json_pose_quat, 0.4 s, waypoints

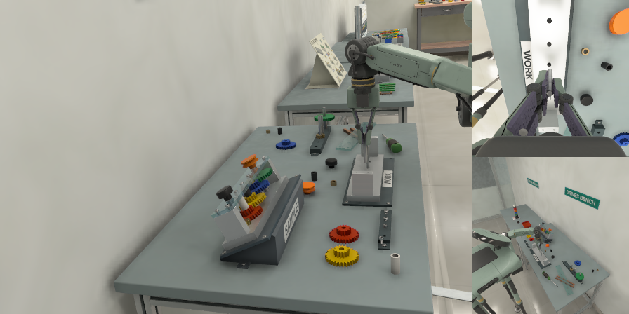R 574 64 134, 0 0 -100, 96 -27 0, 8. Base. Camera 855 1407 568, 6 -95 -32, -99 -3 -11
{"arm": {"position": [0.574, 0.064, 0.134], "rotation": [0.001, -0.798, -0.603, -0.001], "gripper": 0.008}, "base": [0.000, 0.000, 0.000]}

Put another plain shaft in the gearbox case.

{"arm": {"position": [0.573, 0.068, 0.109], "rotation": [0.001, -0.798, -0.602, -0.001], "gripper": 0.000}}
